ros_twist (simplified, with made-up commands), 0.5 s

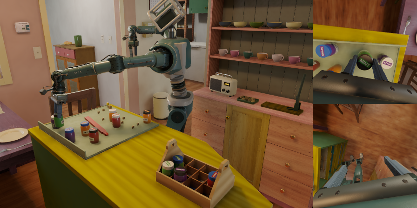R 400 -310 301, 0 0 -100, 0 -100 0, 110. L 549 587 120, 11 14 -98, 77 -63 0, 43. Base. Camera -252 1667 624, 21 -91 -34, -97 -22 -1

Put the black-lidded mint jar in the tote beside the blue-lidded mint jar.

right_twist: {linear: {x: 0.000, y: 0.000, z: 0.000}, angular: {x: 0.00, y: 0.00, z: 0.00}}
right_gripper: {position: 0.110}
left_twist: {linear: {x: -0.181, y: 0.094, z: 0.093}, angular: {x: 0.01, y: -0.01, z: 0.58}}
left_gripper: {position: 0.032}
cmd_vel: {linear: {x: 0.000, y: 0.000}, angular: {z: 0.000}}
